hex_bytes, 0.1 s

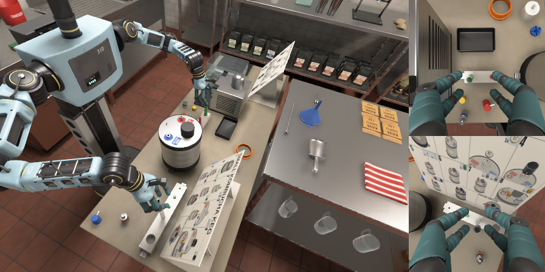R -96 680 267, 47 88 -1, -3 0 -100, 26, tips 18 -21 131, 19 21 131, -19 21 131, -19 -21 131. L 58 729 843, 31 94 -15, -43 0 -90, 50, tips 19 33 131, 19 -32 131, -19 -32 131, -19 32 131. Base. Camera 1682, 5 78 63, 100 -7 0

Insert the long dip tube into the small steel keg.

800800800800800800D2980083F8008007C17FF8007C78018008507FF8008008008008008008E8800800800800800800800800800800800800800800800
